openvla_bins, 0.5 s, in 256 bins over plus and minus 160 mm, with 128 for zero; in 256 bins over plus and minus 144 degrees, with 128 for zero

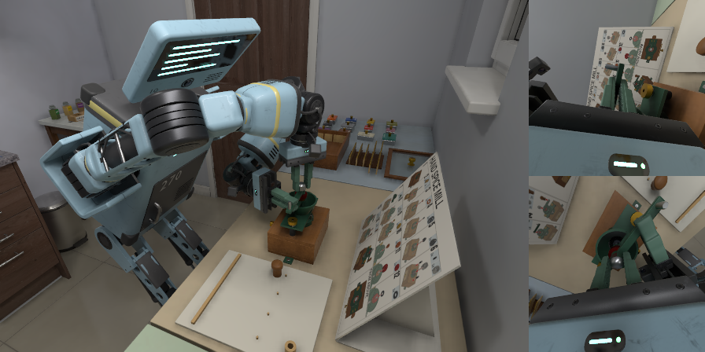R 98 23 776, 3 88 48, -91 22 -35, 23. L 69 70 734, 70 32 -64, 3 88 48, 8. Base. Camera 577, -3 -88 -48

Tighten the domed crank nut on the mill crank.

128 128 128 129 162 146 89 128 128 128 128 128 128 1 128 128 128
